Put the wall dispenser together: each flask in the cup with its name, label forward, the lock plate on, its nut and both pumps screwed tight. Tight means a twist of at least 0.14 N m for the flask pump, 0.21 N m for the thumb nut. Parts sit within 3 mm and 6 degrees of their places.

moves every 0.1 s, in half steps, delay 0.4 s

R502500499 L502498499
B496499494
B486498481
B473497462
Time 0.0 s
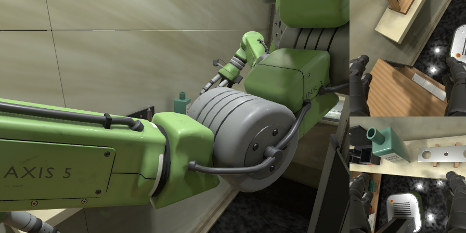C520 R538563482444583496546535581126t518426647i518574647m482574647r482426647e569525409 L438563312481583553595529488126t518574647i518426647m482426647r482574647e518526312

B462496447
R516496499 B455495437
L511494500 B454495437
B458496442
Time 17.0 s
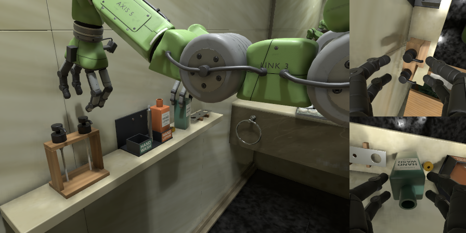C520 R507566481481598509455500411060t518462646i518538647m482538647r482462647e574529428 L443537391474595518583531455059t518537646i518462647m482463647r482537646e518511341

Rt500501500i500499500m500499500r500501500
Rt500511497i500483496m500483496r500516496
R502496497500498500500t500523493i500467489m500467489r500532489
R502482497t500531489i500457482m500457482r500543482
R503462495500500500500
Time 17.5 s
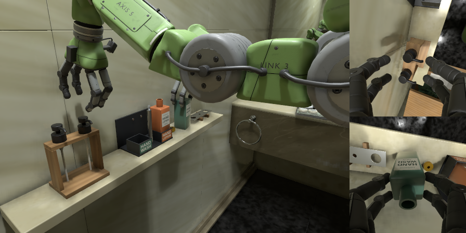C520 R507566481481598509455500411052t518466647i518534647m482534647r482466647e574529428 L443537391474595518583531455059t518537646i518462647m482463647r482537646e518511341

R508438477502504501500
R517430449
R524442411500506500500
R524464382498508499500
R505482367498508499500
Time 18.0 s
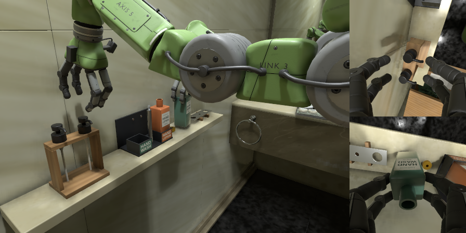C520 R507560480481598509455500411047t518468646i518532646m482532646r482468646e574527428 L443537391474595518583531455059t518537646i518462647m482463647r482537646e518511341

R479486367498508499500
R451488373498508499500
R434488381498508499500
R420488388498510499500
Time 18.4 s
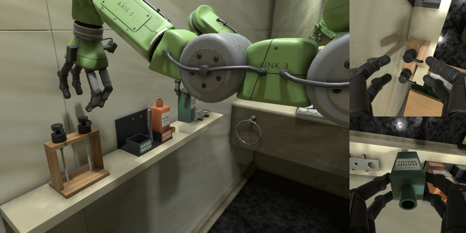C520 R511552462482598510451500413047t518468646i518532646m482532646r482468646e579526419 L444537391474595518583531455059t518537646i518462647m482463647r482537646e518511341

R411486399497510501500
R399488425499508502500
R390488457499506502500
R399494501499506502500
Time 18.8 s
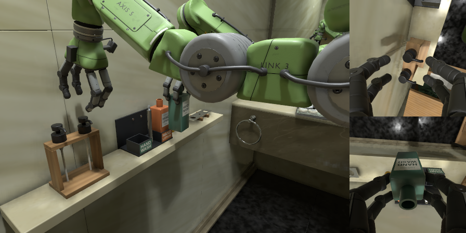C520 R500550436483598512446501416047t518469646i518532646m482532646r482468646e578524409 L443537391474595518583531455059t518537646i518462647m482463647r482537646e518511341

R419500536
R449510541499502504500
R474514529499502504500
R494510513
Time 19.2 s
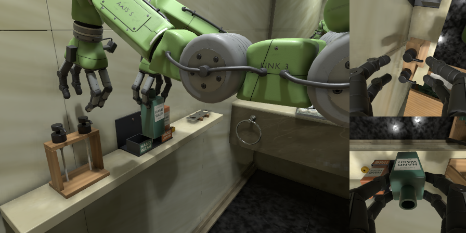C520 R479548423485598512441501420047t518469646i518532646m482532646r482469646e562517405 L443537391474595518583531455059t518537646i518462647m482463647r482537646e518511341

Re492508505
hold
hold
hold
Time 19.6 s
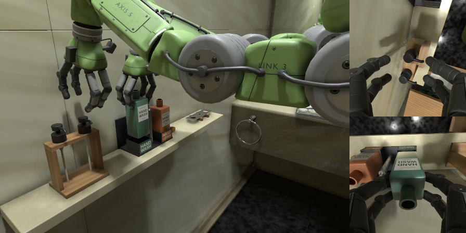C520 R468551430484598512439500421047t518469646i518532646m482532646r482468646e552512409 L443537391474595518583531455059t518537646i518462647m482463647r482537646e518511341

hold
R503496502
R505496503
hold
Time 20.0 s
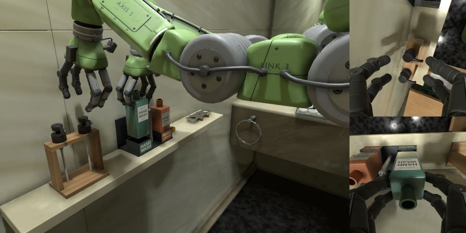C520 R469551430483598512439499421047t518469646i518532646m482532646r482469646e552513409 L443537391474595518583531455059t518537646i518462647m482463647r482537646e518511341

hold
hold
R503508499
R501520498
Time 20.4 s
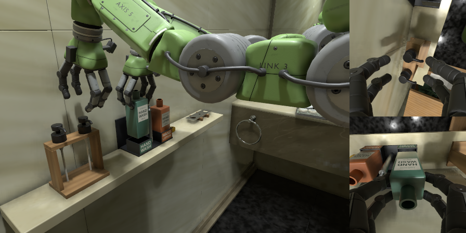C520 R469551430483598512439499421047t518469646i518532646m482532646r482468646e552513409 L443537391474595518583531455059t518537646i518462647m482463647r482537646e518511341

R504536498498498499500
R504544498
R504550501
R503544499
R503524499
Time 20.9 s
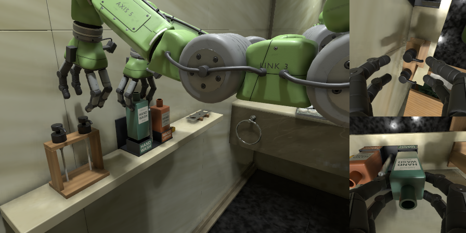C520 R469553430484598512439500421047t518469646i518532646m482532646r482468646e552514409 L443537391474595518583531455059t518537646i518462647m482463647r482537646e518511341

hold
hold
hold
hold
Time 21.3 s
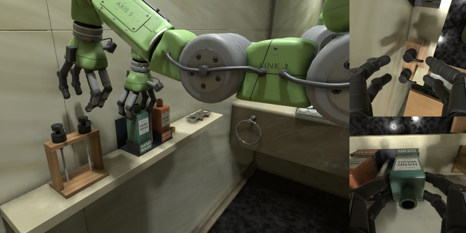C520 R468563430484598511440499420047t518469646i518532646m482532646r482469646e553518409 L443537391474595518583531455059t518537646i518462647m482463647r482537646e518511341

hold
R504496498
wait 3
R503498499t500515496i500477494m500477494r500522494
Rt500501500i500499500m500499500r500501500
Rt500499500i500501500m500501500r500499500
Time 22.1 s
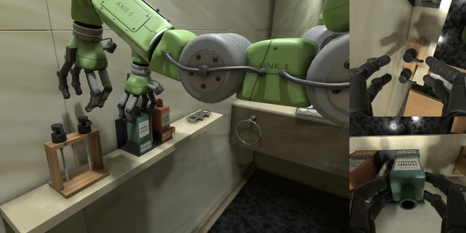C520 R469564430484598511440499420047t518469646i518532646m482532646r482468646e553519409 L443537391474595518583531455059t518537646i518462647m482463647r482537646e518511341

Rt500499500i500501500m500501500r500499500
Rt500499500i500501500m500501500r500499500
R501496498t500498500i500502500m500502500r500498500
R501482498t500497500i500503500m500503500r500497500
R504464501
R510438507503492499500
R522424521506482499500
R547430549508468498500e515496521 Le497498501
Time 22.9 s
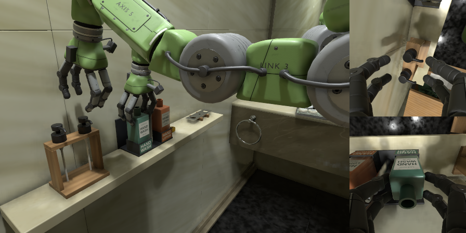C520 R468564430484598511440499420055t518464646i518535647m482535647r482465646e553519409 L443537391474595518583531455059t518537646i518462647m482463647r482537646e518511341

R571450577510456495500
R587472594514446493500
R591482602515440491500
R594494602518436490500
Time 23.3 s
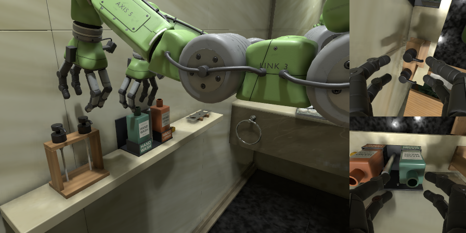C520 R471551432483598512447501415058t518463646i518537647m482537647r482463646e553515409 L443537391474595518583531455059t518537646i518462647m482463647r482537646e518511341

R591496602519434489500
R590502599520434487500
R589506598520434487500
R590518597519436486500
